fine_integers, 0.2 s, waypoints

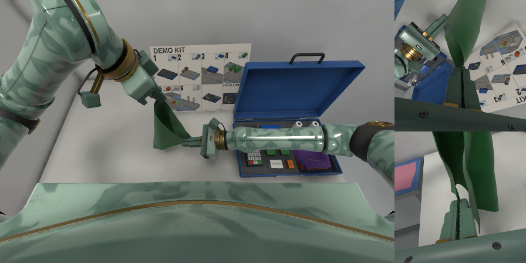R 316 43 148, 10 92 -38, 99 -11 0, 2. L 354 95 361, 21 -31 -93, 84 54 0, 1. Base. Head 0 63. Camera 96 0 671, 45 0 -89, 0 -100 0
31615,4321,14773,-15885,-14264,-10652,188,35399,9454,36076,13382,24507,-2540,121,0,0,0,-12,11000

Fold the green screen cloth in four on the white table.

31814,3721,14773,-15113,-15033,-9961,5,35199,9455,35876,12432,25083,-2306,0,-19,11,15,-89,10923
